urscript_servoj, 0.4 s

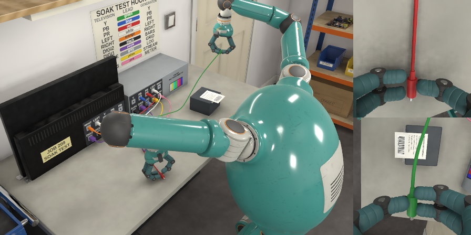R joints 117 88 -73 100 112 -105 28, 450 -329 1125, 1 0 -100, 97 23 1, 5, tips 0 -12 128, 12 10 130, -12 11 131. L joints 122 83 -125 135 94 -51 135, 324 238 855, -8 -12 -99, -35 -92 14, 11, tips 0 13 127, 12 -15 128, -12 -15 128. Torso joints 443. Base. Camera -318 931 1785, 52 -63 -57, -77 -64 1
servoj([2.0481, 1.5358, -1.2743, 1.7381, 1.9520, -1.8299, 0.4904]) # right
rq_move(245) # right
set_thumb([0.000, -0.012, 0.128]) # right
set_index([0.012, 0.010, 0.130]) # right
set_middle([-0.012, 0.011, 0.131]) # right
servoj([2.1363, 1.4542, -2.1851, 2.3537, 1.6336, -0.8821, 2.3525]) # left
rq_move(233) # left
set_thumb([0.000, 0.013, 0.127]) # left
set_index([0.012, -0.015, 0.128]) # left
set_middle([-0.012, -0.015, 0.128]) # left
set_torso([0.443])
set_base([0.000, 0.000, 0.0000])

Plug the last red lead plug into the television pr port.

servoj([2.0480, 1.5349, -1.2745, 1.7368, 1.9520, -1.8300, 0.4899]) # right
rq_move(255) # right
set_thumb([0.000, -0.001, 0.122]) # right
set_index([0.012, 0.000, 0.125]) # right
set_middle([-0.012, 0.000, 0.125]) # right
servoj([2.1221, 1.4450, -2.1872, 2.3492, 1.6171, -0.8701, 2.3623]) # left
rq_move(222) # left
set_thumb([0.000, 0.016, 0.130]) # left
set_index([0.012, -0.015, 0.131]) # left
set_middle([-0.012, -0.014, 0.130]) # left
set_base([0.000, 0.000, -0.0001])
